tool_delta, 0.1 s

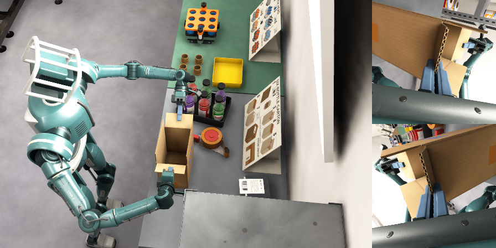R -99 1606 913, 7 45 89, -5 89 -45, 3. L -63 1607 1197, -8 46 -89, -6 -89 -45, 3. Base. Camera 2703, -2 81 59, 100 2 0

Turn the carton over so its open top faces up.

R501504504508501502497 L497497505490497500498 B500500500
